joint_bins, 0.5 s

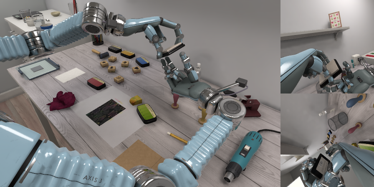R joints 37 46 8 67 135 -78 84, 615 -258 990, 1 60 80, 49 69 -53, 108, tips 16 26 126, 26 153 127, 6 153 127, -9 63 72, -21 60 63. L joints 86 24 -48 95 34 -57 72, 615 -234 1024, 3 -55 -84, -88 39 -29, 61, tips 16 -51 128, 26 -129 127, 7 -129 127, -10 -63 63, -21 -61 55. Torso joints 265. Camera 99 -498 1268, 64 48 -60, 58 -81 -3

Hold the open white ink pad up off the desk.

122 136 127 155 122 149 151 255 128 128 128 128 128 128 128 128 128 128 128 128 128 128 128 128 128 128 128 128 128 128 110 128 128 128 128 128 128 128 128 128 128 128 128 128 128 128 128
